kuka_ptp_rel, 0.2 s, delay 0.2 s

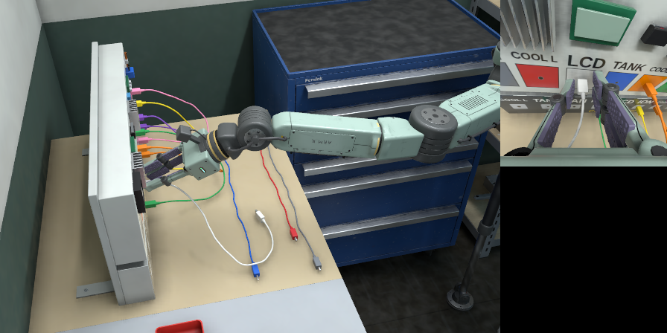R joints -48 95 84 46 93 36 -15, 1065 300 183, 88 5 -47, 16 -97 19, 27. Torso joints 598. Base. Camera 814 1185 914, 4 -78 -62, -100 -3 -3

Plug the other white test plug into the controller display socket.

PTP_REL {A1 -5.42, A2 0.19, A3 -1.33, A4 7.82, A5 -1.25, A6 0.74, A7 0.39}
